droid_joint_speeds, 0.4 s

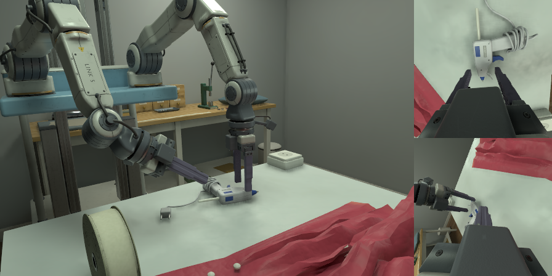R joints -11 67 84 -90 -50 98, 793 108 991, 15 81 -57, 36 -58 -73, 0. L joints 9 59 92 -1 28 -112, 745 262 929, 0 1 -100, -97 23 0, 56. Torso joints 875. Camera 1362 -214 1242, -83 50 -23, 52 85 -4

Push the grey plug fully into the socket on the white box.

[0.00, 0.00, 0.00, 0.00, 0.00, 0.00, 1.00, -0.14, -0.21, 0.34, -0.10, -0.38, 0.73, 0.30, 0.000]
